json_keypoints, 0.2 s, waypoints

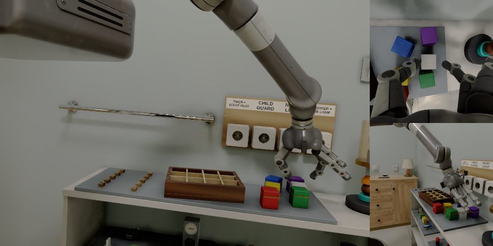R 806 -292 104, 43 -5 -90, 17 -98 13, 53, tips 0 -39 176, 30 125 157, 0 37 178, -30 124 157. Camera -190 -338 323, 90 43 -9, 43 -90 7
{"arm": {"points": [754.9, -286.3, 212.1, 799.8, -256.3, 98.9, 812.2, -327.6, 108.4], "thumb": [0.0, -39.2, 176.0], "index": [30.3, 125.0, 156.8], "middle": [0.0, 37.0, 177.8], "ring": [-30.3, 124.3, 157.0]}}

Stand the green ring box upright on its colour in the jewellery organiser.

{"arm": {"points": [733.5, -292.5, 213.9, 779.4, -258.5, 102.2, 795.3, -329.3, 111.0], "thumb": [0.0, -39.2, 175.8], "index": [30.3, 124.1, 157.2], "middle": [0.0, 36.3, 177.8], "ring": [-30.3, 124.0, 157.6]}}
